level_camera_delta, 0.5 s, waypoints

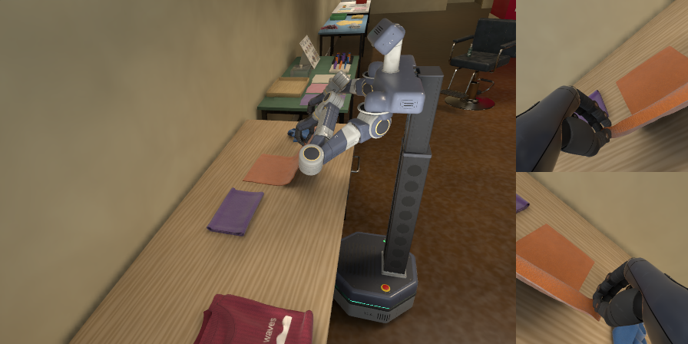R 236 706 1591, -5 100 2, -95 -5 31, 0, tips 17 45 122, 21 53 125, 4 54 125, -12 49 122, -27 52 109. L 154 706 1344, -5 100 2, 95 5 -31, 0, tips 16 -41 123, 22 -56 126, 4 -55 125, -12 -49 122, -28 -52 109. Base. Camera 1801, -5 54 84, 100 9 0

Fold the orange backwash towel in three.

R526550496498506494501t500512495i499491496m500495498r500500500l500500500 L512549500498506494500t502485494i498510496m501504498r500500500l500500500 B500500500
